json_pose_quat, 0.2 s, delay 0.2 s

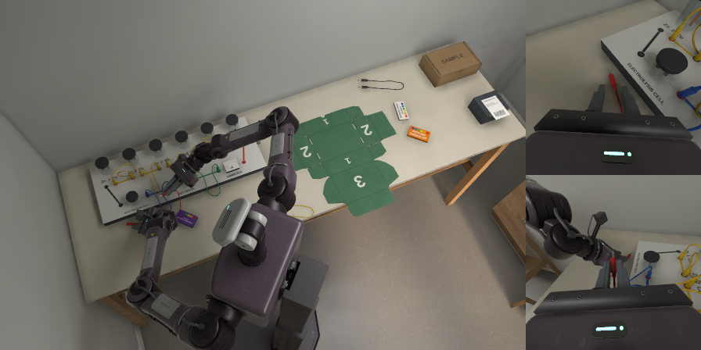R 522 -210 1016, 39 85 -34, 91 -42 0, 10. L 612 -75 895, 76 10 -65, 14 -99 0, 30. Base. Camera -119 324 2612, 18 -42 -89, -92 -40 0
{"right": {"position": [0.522, -0.210, 1.016], "rotation": [0.311, -0.690, -0.441, -0.482], "gripper": 0.010}, "left": {"position": [0.612, -0.075, 0.895], "rotation": [0.029, -0.905, -0.061, -0.420], "gripper": 0.030}, "base": [0.000, 0.000, 0.000]}

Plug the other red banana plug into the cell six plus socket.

{"right": {"gripper": 0.000}, "left": {"position": [0.643, -0.071, 0.877], "rotation": [0.027, -0.905, -0.061, -0.420]}}
